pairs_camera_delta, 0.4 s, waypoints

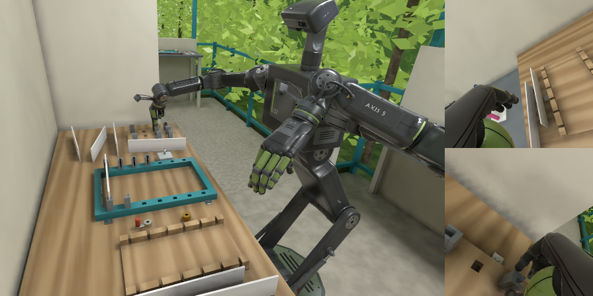R -343 -119 1448, -6 90 44, -39 -42 82, 16, tips 15 25 124, 15 69 126, 6 43 74, -10 40 66, -21 39 59. L 113 64 641, -6 90 43, 79 -22 57, 96, tips 15 12 123, 21 -106 124, 4 -106 125, -13 -107 122, -28 -104 102. Base. Camera 1434, 7 -90 -43

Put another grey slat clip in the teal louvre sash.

R: position x=+0 y=+0 z=+0 grip=-10 thumb thumb_x=+0 thumb_y=+7 thumb_z=+0 index index_x=+1 index_y=-10 index_z=+0 middle middle_x=+0 middle_y=+0 middle_z=+0 ring ring_x=+0 ring_y=+0 ring_z=+0 little little_x=+0 little_y=+0 little_z=+0 | L: position x=+0 y=+0 z=+0 | base forward=+0 left=+0 turn_left=+0.0
